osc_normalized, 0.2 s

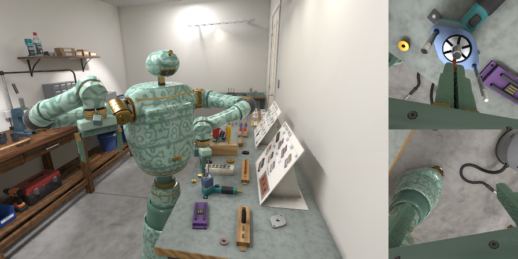R 328 -413 325, 0 0 -100, 0 -100 0, 110. L 347 10 119, 0 -1 -100, 93 -38 0, 2. Base. Camera 1080 -610 613, -75 59 -29, 63 78 -4

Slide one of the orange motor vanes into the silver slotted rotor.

[0.000, 0.000, 0.000, 0.000, 0.000, 0.000, -1.00, -0.004, 0.000, -0.040, 0.000, 0.000, 0.000, 0.99, 0.000, 0.000, 0.000]
